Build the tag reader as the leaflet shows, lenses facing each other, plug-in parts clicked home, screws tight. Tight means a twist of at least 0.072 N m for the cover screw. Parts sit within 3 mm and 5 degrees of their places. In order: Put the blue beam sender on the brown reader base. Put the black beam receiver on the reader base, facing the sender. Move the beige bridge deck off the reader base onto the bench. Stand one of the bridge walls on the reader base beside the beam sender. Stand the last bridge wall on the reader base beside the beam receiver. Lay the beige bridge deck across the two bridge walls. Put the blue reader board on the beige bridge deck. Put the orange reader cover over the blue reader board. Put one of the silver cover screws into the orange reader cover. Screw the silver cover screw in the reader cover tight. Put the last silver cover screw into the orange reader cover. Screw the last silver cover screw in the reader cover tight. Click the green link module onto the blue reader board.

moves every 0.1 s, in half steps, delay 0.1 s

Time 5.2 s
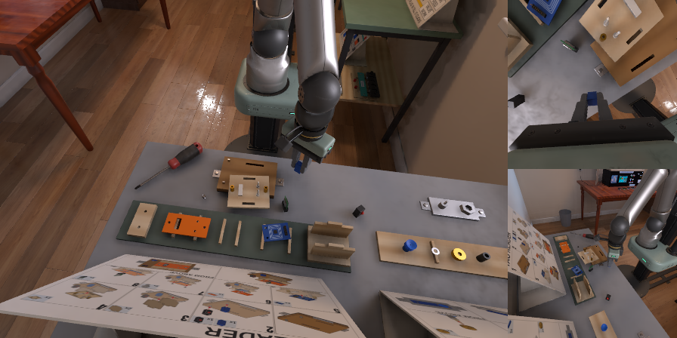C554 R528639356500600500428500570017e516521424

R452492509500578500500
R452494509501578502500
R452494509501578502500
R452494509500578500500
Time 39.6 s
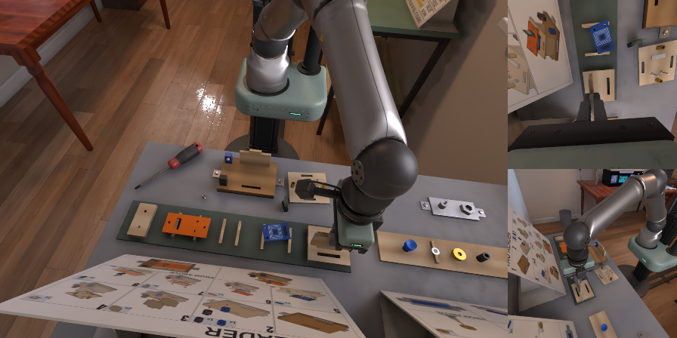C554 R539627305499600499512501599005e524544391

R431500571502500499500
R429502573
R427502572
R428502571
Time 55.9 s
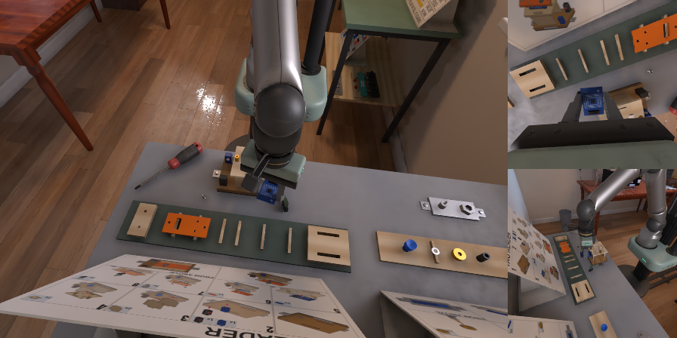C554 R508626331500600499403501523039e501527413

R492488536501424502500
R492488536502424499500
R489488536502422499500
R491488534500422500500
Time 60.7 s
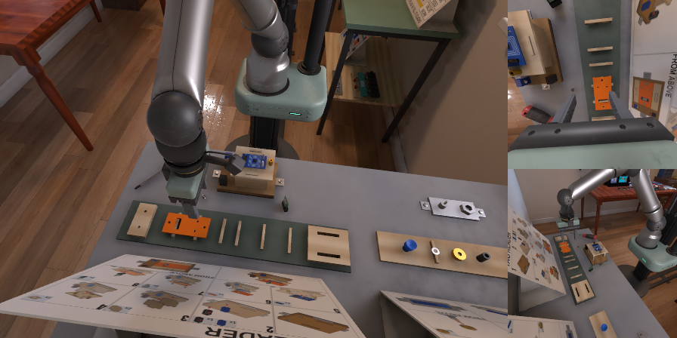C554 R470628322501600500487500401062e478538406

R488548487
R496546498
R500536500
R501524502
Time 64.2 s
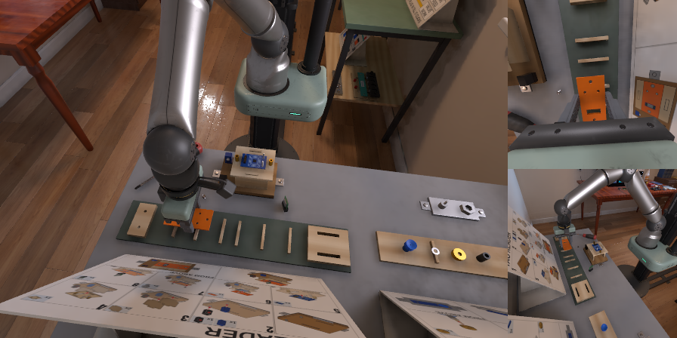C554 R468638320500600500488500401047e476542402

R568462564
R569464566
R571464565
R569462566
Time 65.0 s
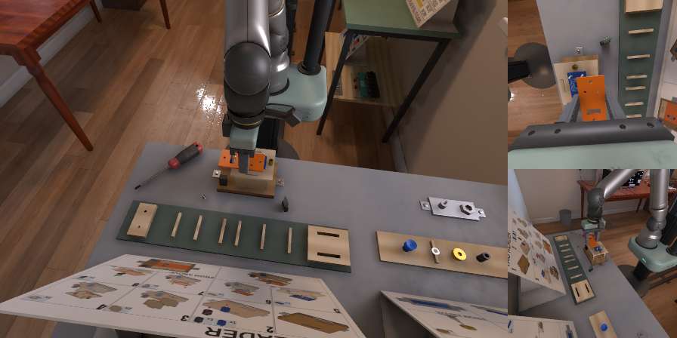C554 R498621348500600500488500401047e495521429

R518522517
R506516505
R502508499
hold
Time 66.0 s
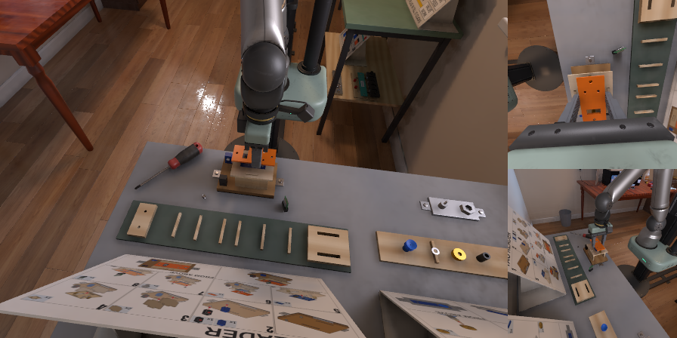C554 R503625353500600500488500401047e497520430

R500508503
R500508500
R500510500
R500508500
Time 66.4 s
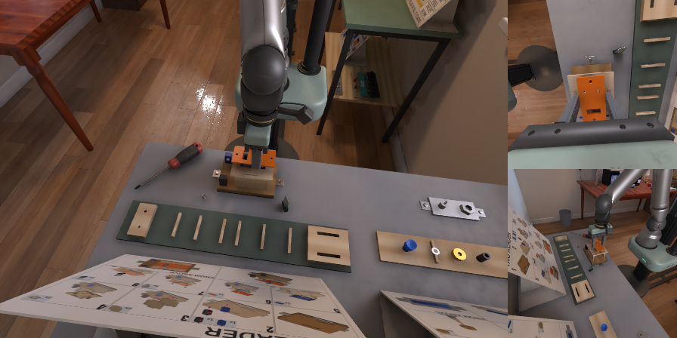C554 R503627353500600500488500401047e497520430

R500506500
hold
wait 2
R500502500500500500511
hold
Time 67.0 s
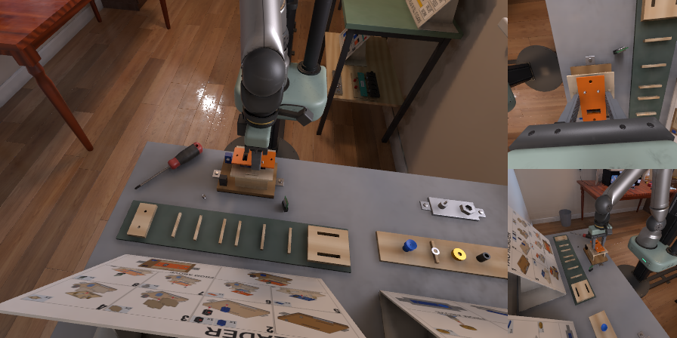C554 R503627353500600500488500401047e497520429

R500502500
hold
R500494500
R500484500
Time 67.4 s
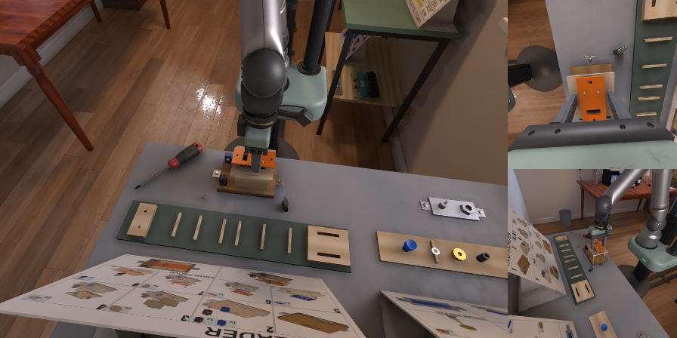C554 R503627353500600500488500401058e497520429

R486476495500492500462
R462470483500478500500
R439480471500464500500e464510489
R420500462500452500500
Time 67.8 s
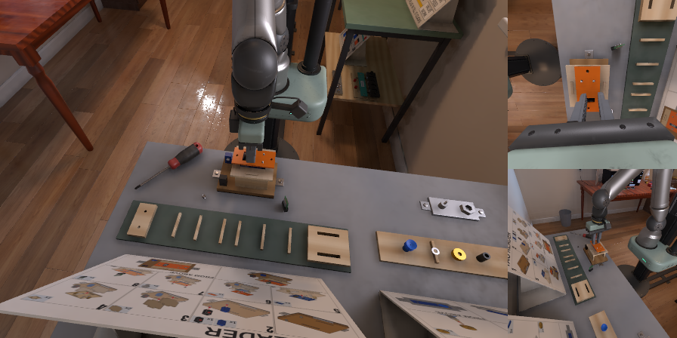C554 R497622351500600500500500400020e496520430

R408514456500446500500
R407518455500444500500
R417526462500452500500
R436538471498464501500
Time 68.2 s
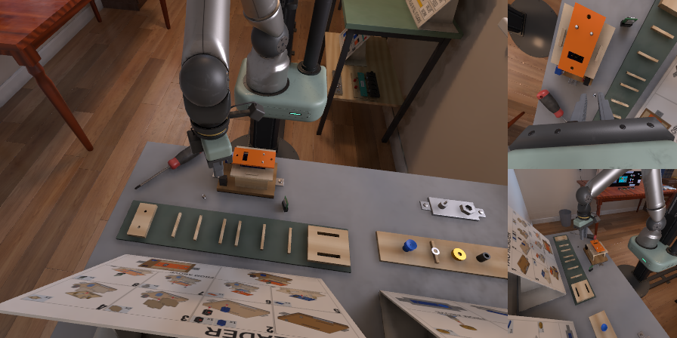C554 R477625341500600500539500408020e483526423

R464546482498476501500
R485548494
R496546498
R502544499
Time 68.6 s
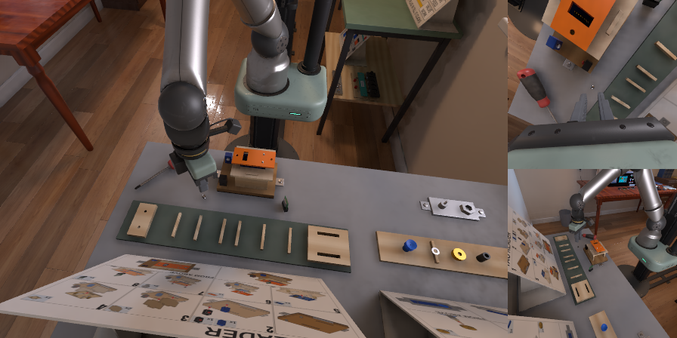C554 R470635338500600500552500415020e475532417

R501538502
R501524502
R500512500
R500506500
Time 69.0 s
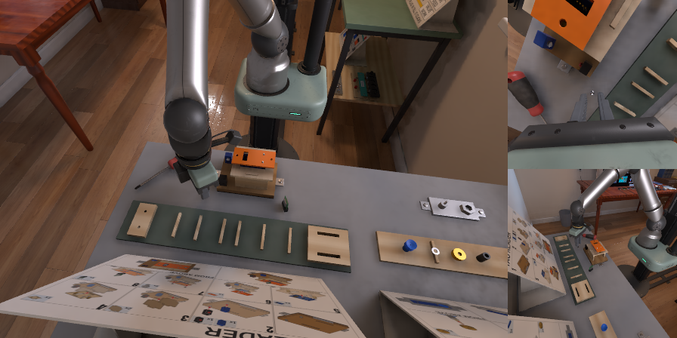C554 R470642338500600500552500415020e473535414

hold
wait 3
R500508500
R500518500
R502522499
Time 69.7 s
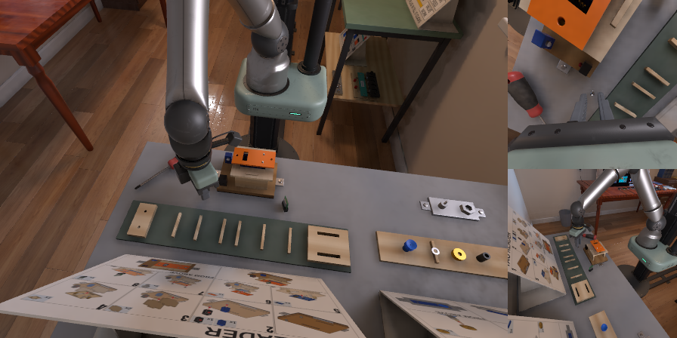C554 R470643338500600500552500415020e473535414

R502518499
R500510500
R498504501
hold
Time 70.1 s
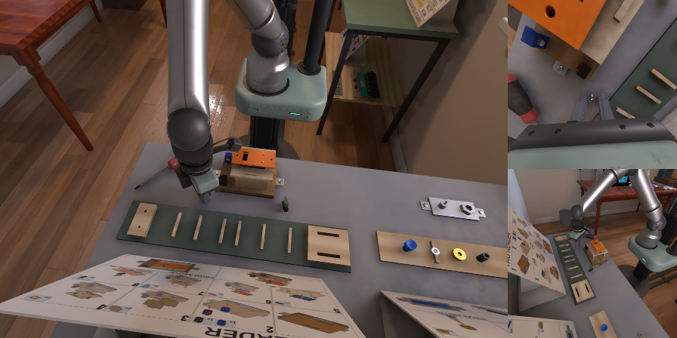C554 R470647338500600500552500415020e472536412

R500500500500500500480
hold
hold
hold
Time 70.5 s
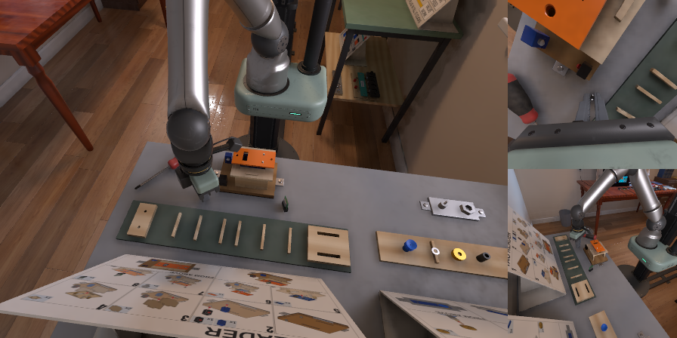C554 R470647338500600500552500415008e472537412

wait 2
R500492500
R500482500
R500464500
R501450502
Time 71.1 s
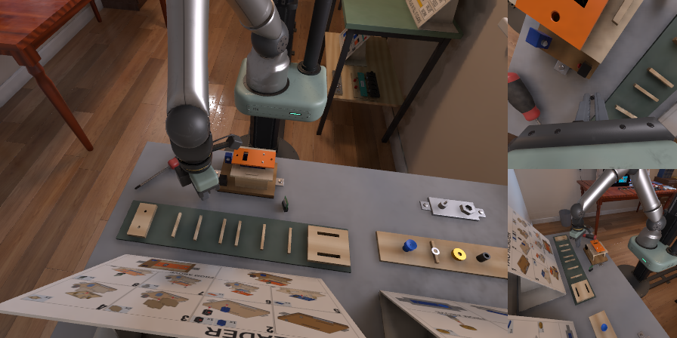C554 R470644338500600500552500415008e473536413

R506438505500494500500
R517434512502484499500
R538438531502468499500
R556444548500454500500
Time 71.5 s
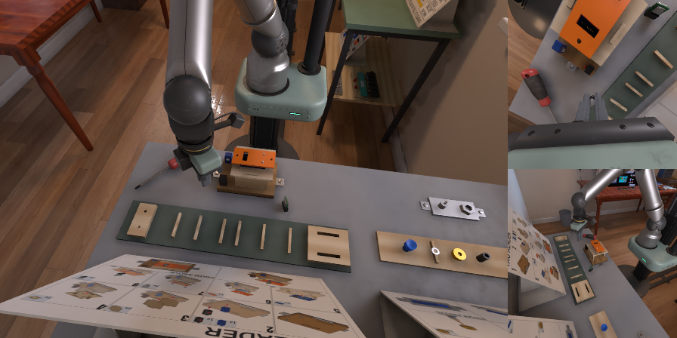C554 R473630340500600500560500420008e476531419

R563446555500448500500
R564454552502448499500
R551480542502456499500
R537506530500470500500
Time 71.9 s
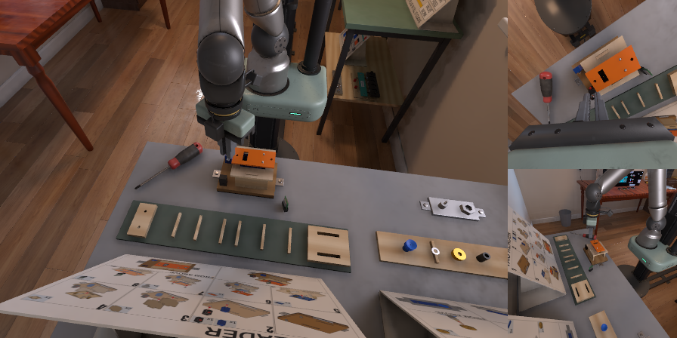C554 R488620353500600500587500451008e487521434

R519516516500484500500
R506514505
R500510500
hold
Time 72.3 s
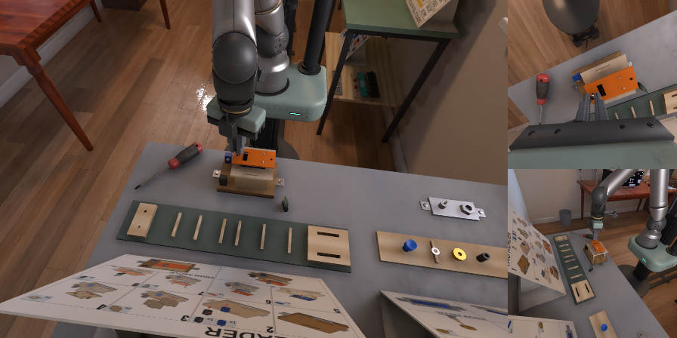C554 R490623355500600500590500457008e488521434

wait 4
R500502500
R500506500
R500508500
R500508500
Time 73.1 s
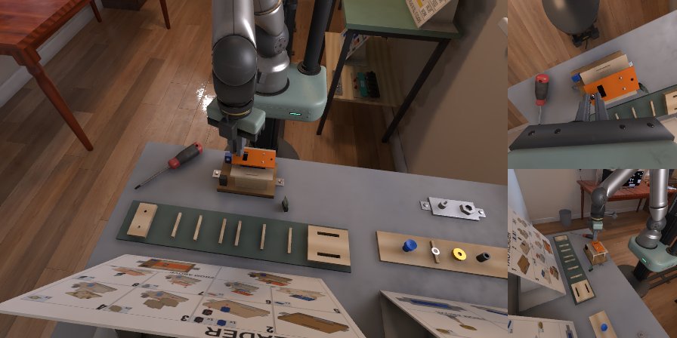C554 R490624355500600500590500457008e488521434

R500508500
hold
R500502500
hold
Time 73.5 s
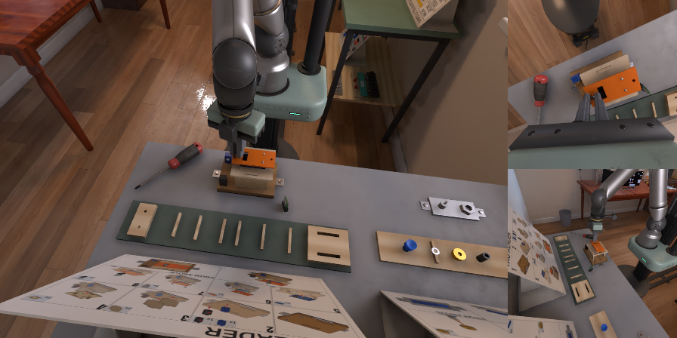C554 R490625355500600500590500457008e487521433

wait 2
R500500500502550499500
R500500500502600499500
R500500500500614500500
R500500500500614500500
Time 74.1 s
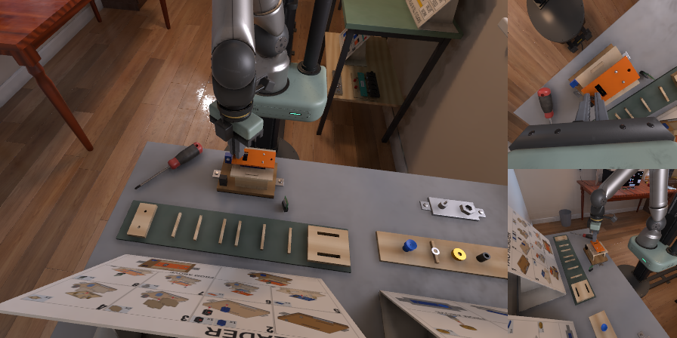C554 R490625355500600500568500427008e489521433

R500500500500614500500
R500500500500616500500
R500500500500616500500
R500500500500616500500
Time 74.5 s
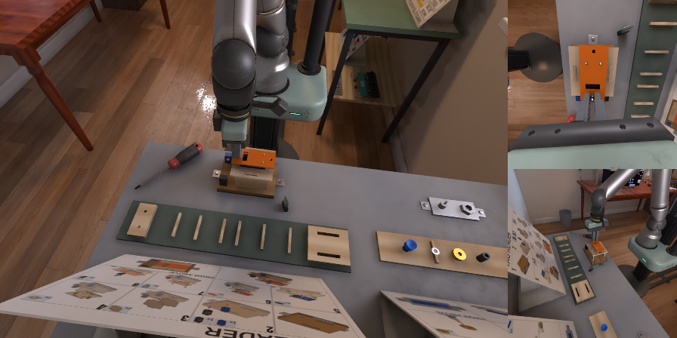C554 R490625355500600500486500401008e494520432

R500500500500616500500
R500500500500616500500
R500500500500616500500
R500500500500616500500
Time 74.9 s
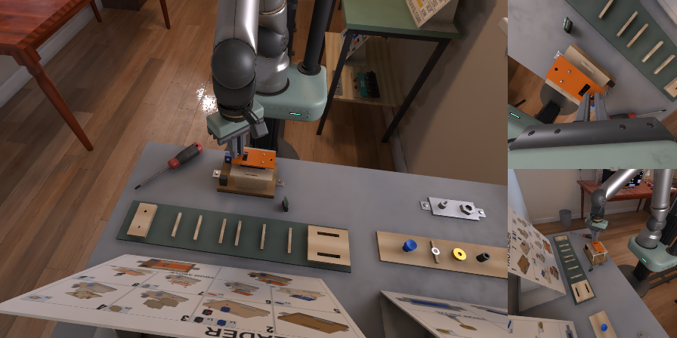C554 R490625355500600500414500449008e497519432

R500500500500616500500
R502500499500616500500
R500500500500616500500e503500498
R500500500500616500500
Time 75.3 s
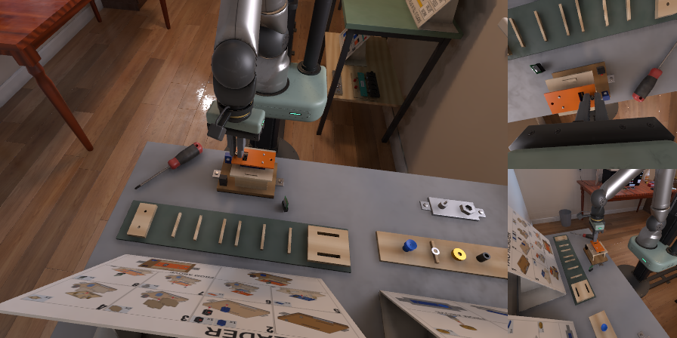C554 R490625355500600500406500535008e500519431

R500500500499616498500
R502500499500616500500
R500500500502616499500
R500500500499616498500
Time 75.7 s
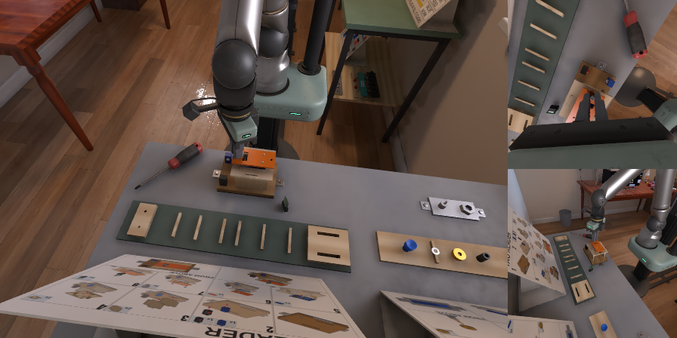C554 R490625355500600500469500595008e502519431

R500500500500616500500
R500500500500616500500
R500500500500616500500
R500500500500616500500
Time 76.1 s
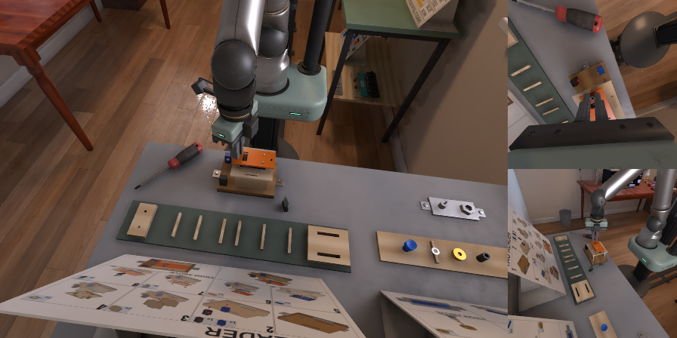C554 R490625355500600500555500584008e504519430

R500500500500616500500
R500500500500608500500
R500500500500568500500
hold
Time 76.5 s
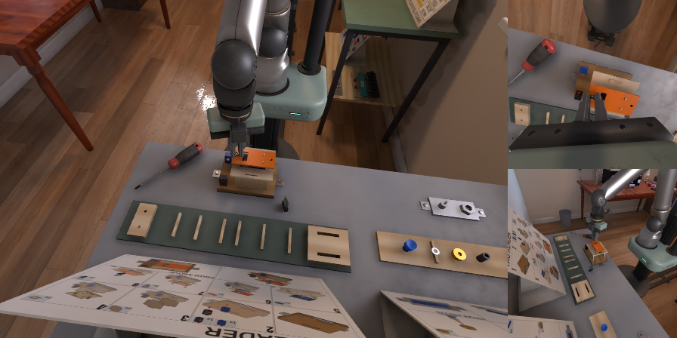C554 R490625355500600500599500512008e506519430

hold
R500498500500500500500
hold
R500500500
R500500500500492500510
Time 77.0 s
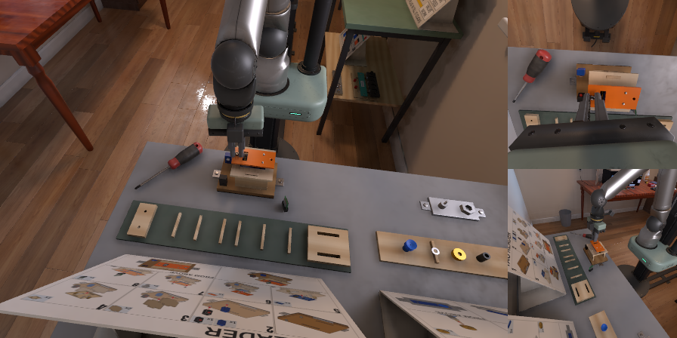C554 R490625355500600500600500502008e506519430

R500500500500450500506
R500500500500406500500
R500500500500388500500
R500500500500384500500e484500505
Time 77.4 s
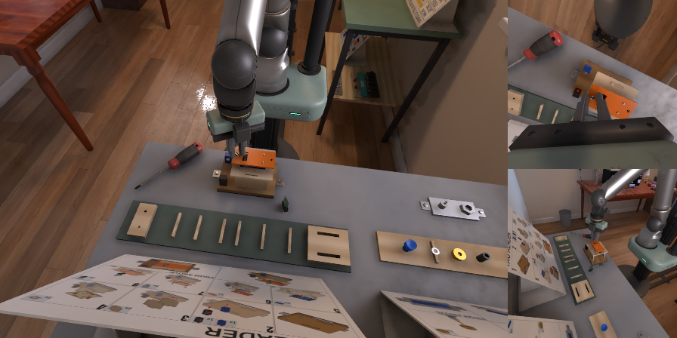C554 R490625355500600500588500548014e506519430

R500500500500384500500
R498500501500384500500
R503500500500384500500
R500500500500384500500
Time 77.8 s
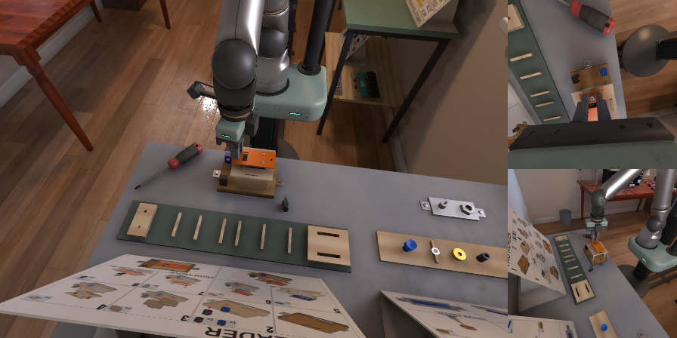C554 R490625355500600500517500599014e503519431

R500500500500384500500
R500500500500384500500
R500500500500384500500
R500500500500384500500
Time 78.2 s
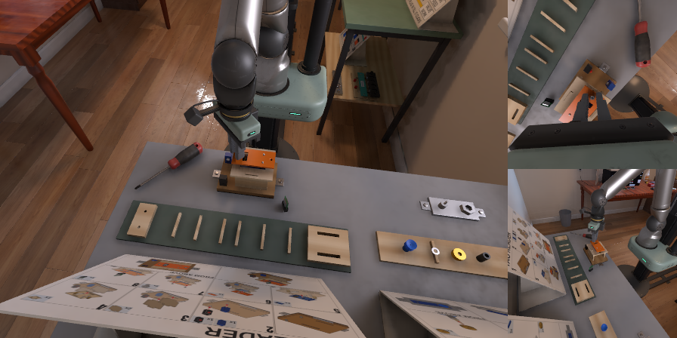C554 R491625355500600499434501575014e501519431

R500500500500384500500
R500500500501384502500
R500500500501384502500
R500500500500382500500
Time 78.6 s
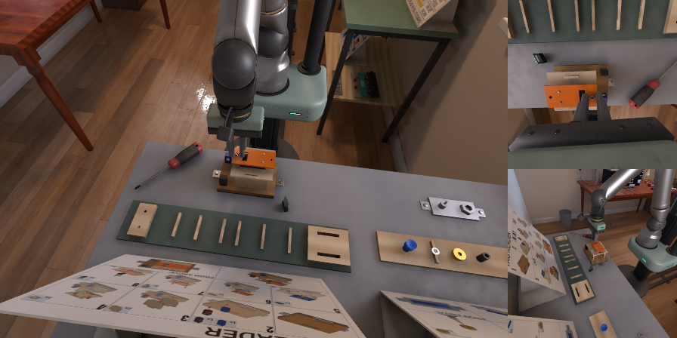C554 R491625355500600500401500484014e499519431

R500500500500384500500e480502503
R500500500500384500500
R497500500500384500500
R500500500500384500500
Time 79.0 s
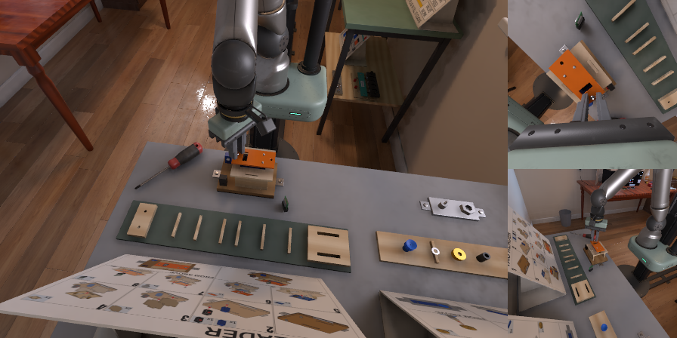C554 R490625355500600500442500419014e495520432

R500500500500384500500
R500500500500386500500
R500500500500384500500
R500500500500384500500
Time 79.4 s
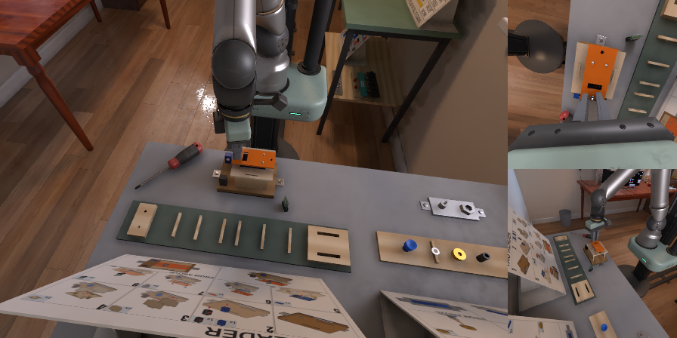C554 R490625355500600500527500404014e492520432

R500500500500384500500
R500500500500392500500
R500500500499434498500
R500500500499486498486
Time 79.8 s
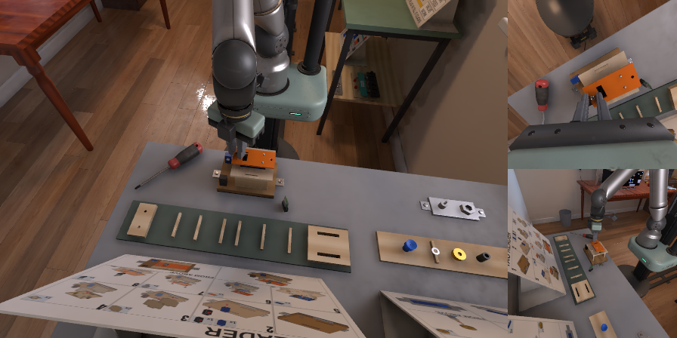C554 R490625355500600500590500456014e487521433

R500500500500546500500
R500502500500594500500
R500502500500614500500
R500500500502616499500
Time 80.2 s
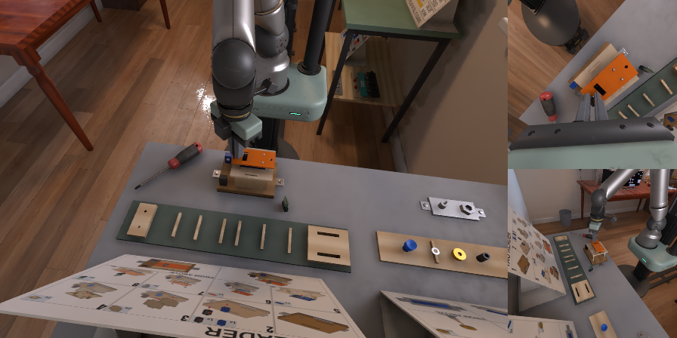C554 R490625355500600499560499420007e490520433

R500500500500616500500
R500500500500616500500
R500500500500616500500
R500500500500616500500
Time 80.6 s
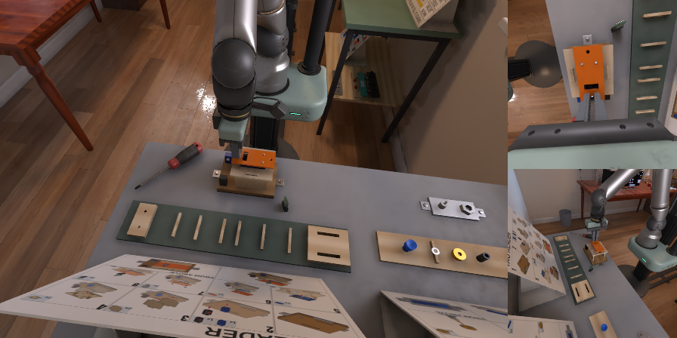C554 R490625355500600500475500403007e494520432

R500500500500616500500
R500500500502616499500e505500496
R500500500502616499500
R500500500500616500500
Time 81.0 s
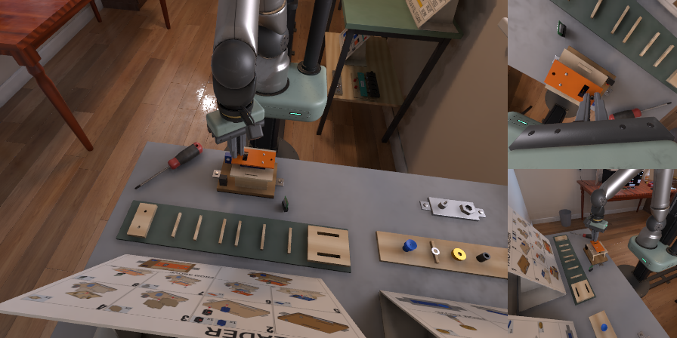C554 R490625355500600500405500470007e497519432

R502500499500616500500
R500500500500616500500
R500500500500616500500
R500500500500616500500
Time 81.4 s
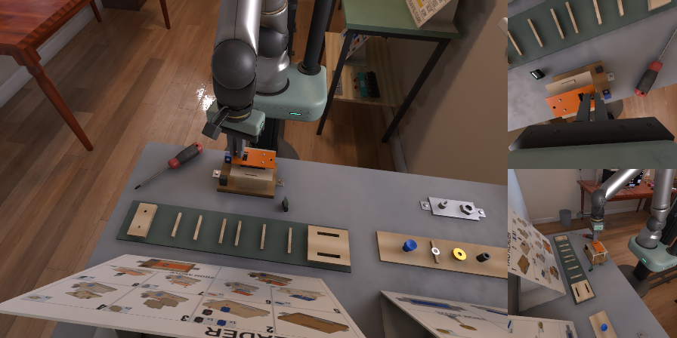C554 R490625355500600500417500555007e500519431

R500500500500616500500
R500500500500616500500
R500500500500616500500
R500500500500616500500
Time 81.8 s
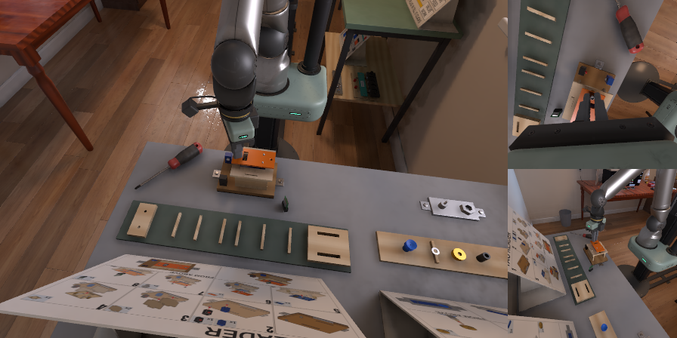C554 R490625355500600500491500600007e503519431

R500500500500618500500
R500500500500616500500
R500500500500616500500
R500500500500616500500e503500500
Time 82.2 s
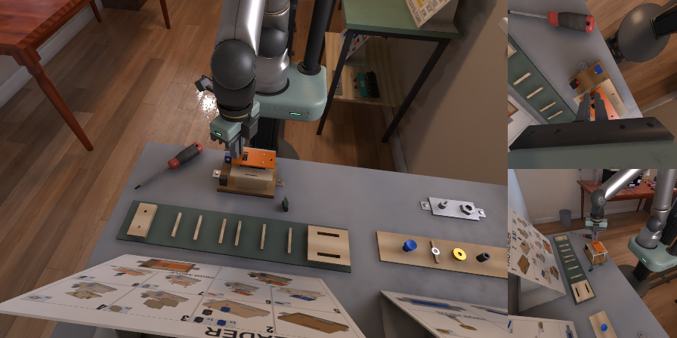C554 R490625355500600500564500577007e504519430

R500500500500616500500
R500500500500608500500
R502500499500568500500
R500500500
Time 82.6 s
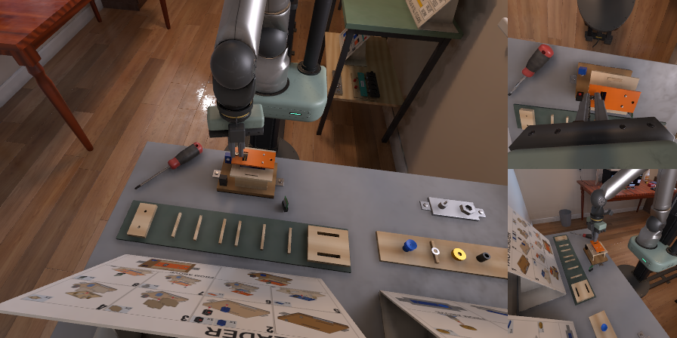C554 R490625355500600500600500503007e506519430

hold
R500500500500500500500
hold
hold
R500500500500450500510
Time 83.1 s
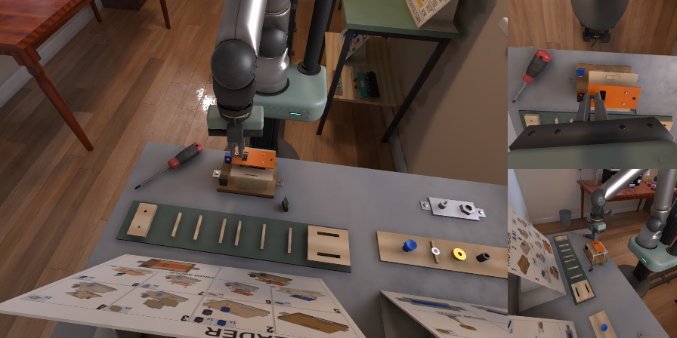C554 R490625355500600500600500502007e506519430

R500500500500400500507
R500500500500386500500
R500500500500384500500
R500500500500384500500
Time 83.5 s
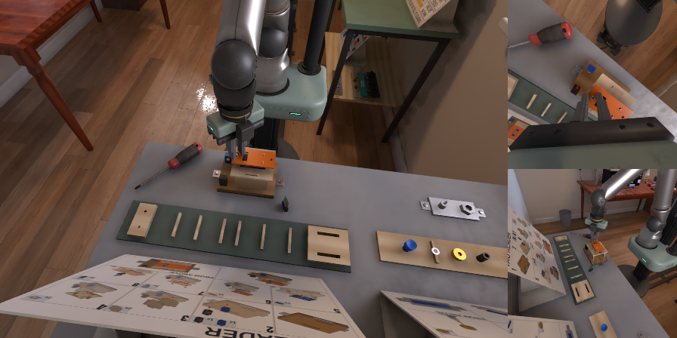C554 R490625355500600500575500566014e505519430

R500500500500384500500
R501500502500384500500
R501500502500384500500
R500500500500384500500
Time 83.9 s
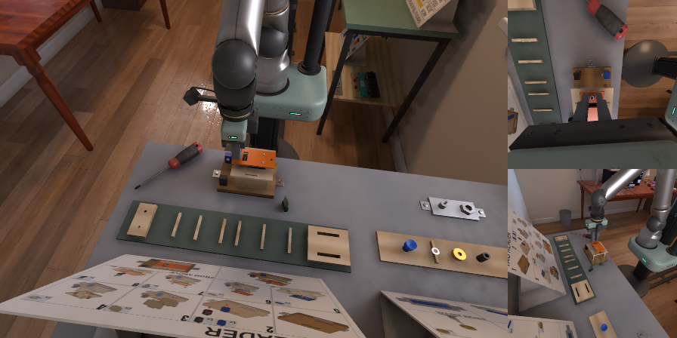C554 R491625355500600500484500599014e503519431

R500500500500382500500
R500500500500384500500
R500500500500384500500e482502503
R500500500500384500500
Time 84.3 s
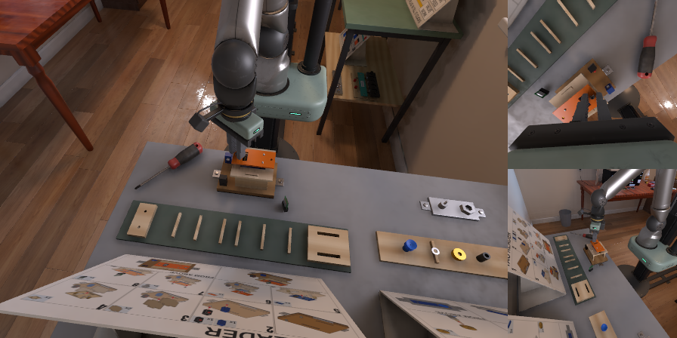C554 R491625355500600500419500558014e501519431

R498500501500384500500
R500500500500384500500
R500502500500384500500
R500500500500384500500
